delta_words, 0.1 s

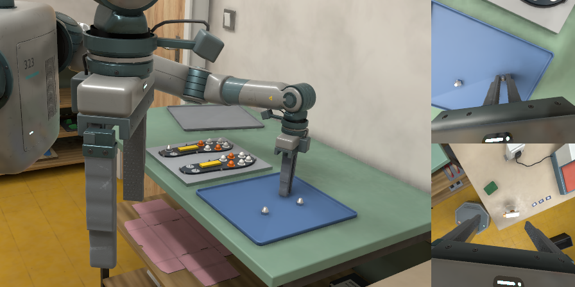R -86 274 470, 0 100 0, -5 0 -100, 128. L 230 575 1195, -1 100 -1, 47 1 88, 17. Base. Camera 595, 2 36 93, 100 -7 0

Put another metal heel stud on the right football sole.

L up 4 tipaway 0 close 17 B500500500
